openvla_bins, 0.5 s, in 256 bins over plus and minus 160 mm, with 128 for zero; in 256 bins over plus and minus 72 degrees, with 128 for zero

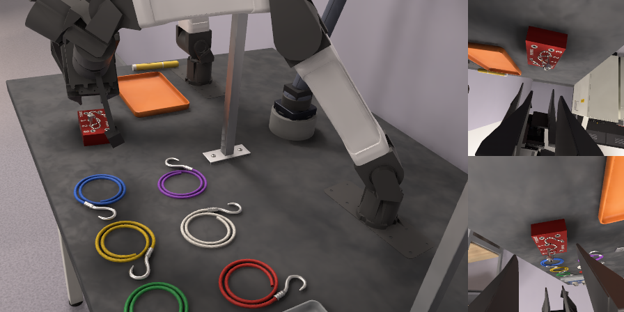R -307 -158 992, 11 99 -1, 92 -10 37, 75. L -257 -101 860, -34 9 94, -93 13 -35, 34. Camera 1274, 9 -83 -55

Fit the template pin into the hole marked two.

130 119 133 129 128 126 255 135 130 121 128 130 127 113
